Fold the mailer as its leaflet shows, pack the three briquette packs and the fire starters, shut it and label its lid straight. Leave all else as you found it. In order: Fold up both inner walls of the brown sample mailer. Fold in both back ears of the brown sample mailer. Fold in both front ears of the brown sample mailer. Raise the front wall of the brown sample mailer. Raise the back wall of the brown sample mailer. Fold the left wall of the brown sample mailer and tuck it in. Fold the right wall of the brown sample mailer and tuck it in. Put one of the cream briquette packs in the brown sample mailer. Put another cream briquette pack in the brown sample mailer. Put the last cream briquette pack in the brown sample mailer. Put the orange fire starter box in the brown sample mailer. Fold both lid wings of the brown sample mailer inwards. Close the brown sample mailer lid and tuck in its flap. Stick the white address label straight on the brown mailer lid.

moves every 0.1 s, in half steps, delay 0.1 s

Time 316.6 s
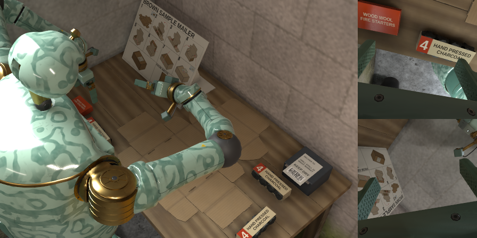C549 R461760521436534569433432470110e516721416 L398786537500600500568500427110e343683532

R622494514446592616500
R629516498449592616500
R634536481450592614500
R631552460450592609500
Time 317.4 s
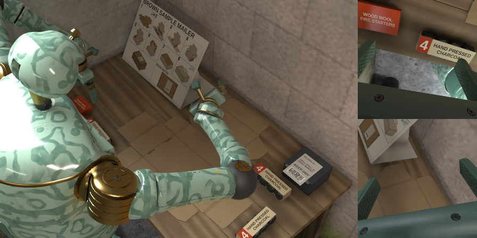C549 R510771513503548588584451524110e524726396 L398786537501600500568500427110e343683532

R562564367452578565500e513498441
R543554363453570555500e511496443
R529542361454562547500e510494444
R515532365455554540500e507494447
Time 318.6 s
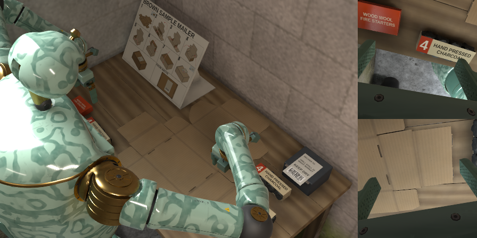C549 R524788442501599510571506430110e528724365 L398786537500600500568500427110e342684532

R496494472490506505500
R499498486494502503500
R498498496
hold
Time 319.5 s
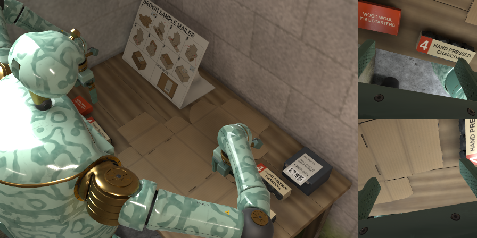C549 R523787436498600503567504426110e528723363 L398786537500600500568500427110e343683532

L485498511503492500500
L481496515503488500500
L477496517501484499500e464514486
L473498518501480499500e458522484
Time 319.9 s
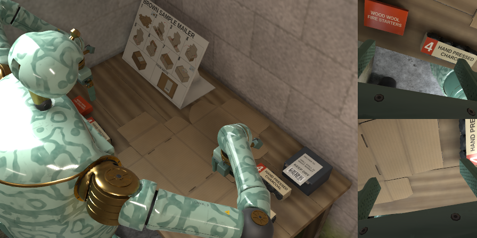C549 R523787436497600503567504426110e528723363 L394785539501600501573501431110e339684531

L472504515499478499500e458528484
L475508513499478499500e461534483
L479512508497478497500e458542481
L487516499496478496500e464556480
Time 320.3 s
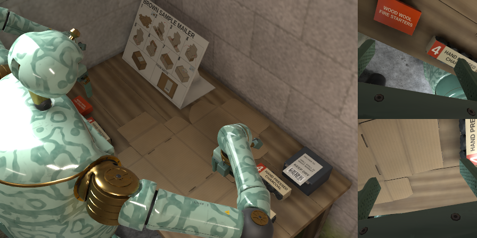C549 R523787436497600503567504426110e528723363 L389786543502600501583499444110e331690527

L500522492491480495500e472562486
L513528485488484495500e483570490
Re500500500 L529530477487488494500e493578493
L544528472487492494500e507578498
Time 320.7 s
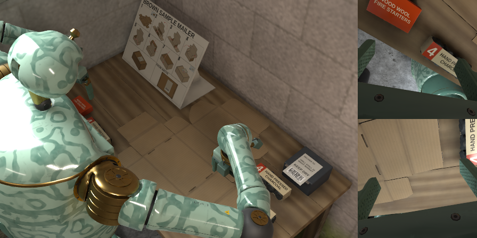C549 R523787436498600503567504426110e528723363 L389791541506600494589492456110e325702524

L564524469488498492500e523578505
L575522465490502493500e539574511
L585514466491508495500e552566517
L590506466493514496500e563556522
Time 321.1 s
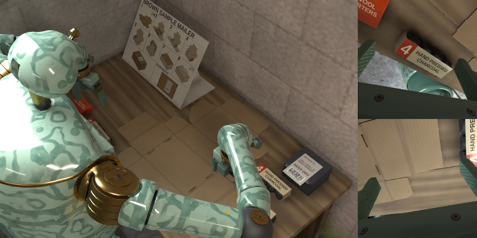C549 R523787436498600503567504426110e528723363 L403796534511598486589484458110e329718525

L592498467496518496500e572544525
L592490470500520497500e579532526
L588484475504520501500e582520526
L581478479507520501500e583508524
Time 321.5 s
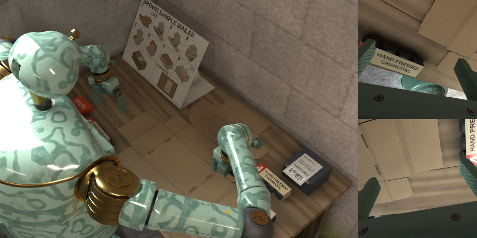C549 R523787436498600503567503426110e528723363 L422796528510598482583481447110e343728530

L573474485510522501500e577496522
L563474490511520502500e572490519
L555472493513518504500e569484517
L545474495513516504500e559482513
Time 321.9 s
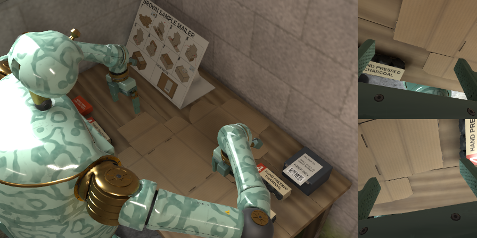C549 R523787436498600503567504426110e528723363 L437791525506599488574487434110e360728534

L537476498513514504500e549482509
L528480499511510502500e537484507
L520484502509508502500e527486506
L513490501e516490504
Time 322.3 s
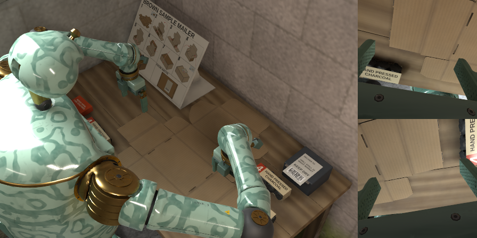C549 R523787436498600503567504426110e528723363 L444786524503600496568495427110e371725537

L506494500503502500500
hold
hold
hold
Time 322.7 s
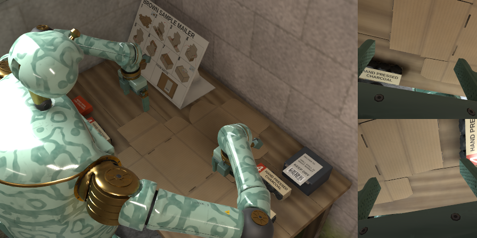C549 R523787436498600503567504426110e528723363 L445785525502600498567497426110e373723537

hold
R500506500e500508500 L499508499e501506501
R499522499e504522501 L499524499499500501500e503518506
R499540499e507536501 L500540500e503532508
R500548500e509542502 L501548501e502540510
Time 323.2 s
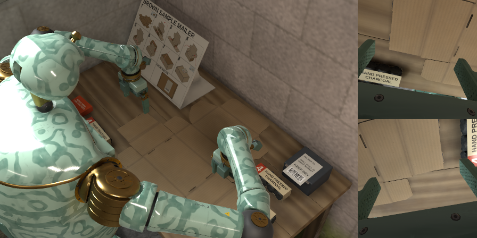C549 R522790436498600503567504426110e529725363 L445789524502600497567497426110e373725537

R500544500e509540502 L500542500e502538510
R500532500e507532501 L499530499e500530508
Re506516500 L499512499501500499500e499514507
hold
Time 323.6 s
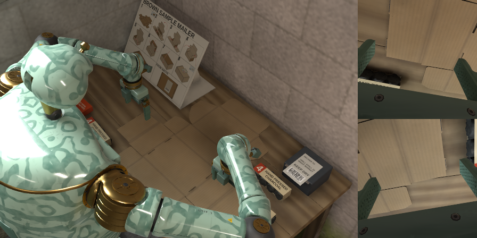C549 R523799436498600503567504426110e530733363 L445797525502600497567497426110e374733539

R499498499
hold
hold
R501532499 L495532506
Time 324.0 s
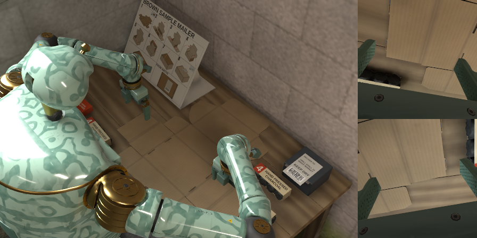C549 R523798436498600503567504426110e531733363 L445797525502600498567497426110e374733540

R504562496 L489564512499500499500
R503580494 L488582510
R503576497 L492578506499500499500
R500564497 L496566502
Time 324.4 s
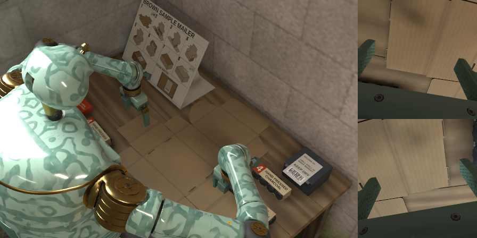C549 R523811436497600502567504426110e529738364 L443810527503600497567496426110e372738538

R499546499 L499548499
R499524499 L499526499
hold
hold
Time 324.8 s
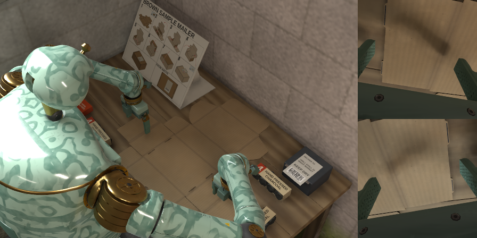C549 R523819436497600503567504426110e528743365 L443819527503600496567495426110e373743536

hold
R500500500
hold
R500506500 L500506500
R500514500 L500516500
R500520500 L500520500
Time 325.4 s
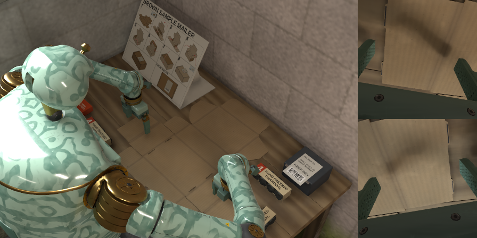C549 R523820436497600503567504426110e527743365 L443819527503600497567495426110e373743536

R500516500 L500516500
R499510499 L500510500
R499508499 L500508497
R500506500 L500506497
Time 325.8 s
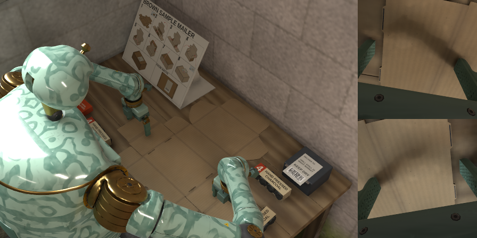C549 R523823436497600503567504426110e527745365 L443822527503600497567496426110e373745536

hold
R500502500501500501500 L500506497
hold
hold
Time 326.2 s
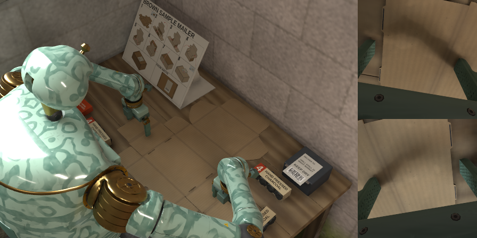C549 R523823436497600503567504426110e527745365 L443823527502600498567497426110e374745535

R492502509 L507504490
R485502516 L513502482
R484502518 L515502481
R489500512 L511502488
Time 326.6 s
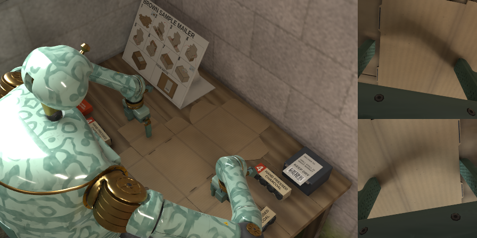C549 R522823437498600502567503426110e527746367 L444823526502600498567497426110e375745535

R493496507 L507496493
R493488507 L507490493
R492478509 L508480491
R491468510 L508470488
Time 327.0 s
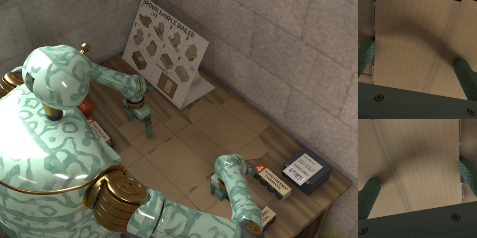C549 R522822438498600502567503426110e527746367 L445822525502600498568497426110e376745535

R489466512 L511466485
R485466513 L512464484
R482468516 L513468482
R481468518 L516470479
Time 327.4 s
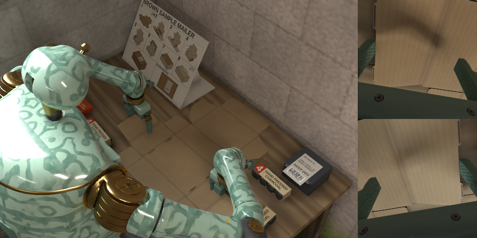C549 R521816439498600501567502426110e528743368 L446815524502600498568498426110e376742537

R481472521 L517472478
R481476521 L517476478
R485486516 L515486484
hold
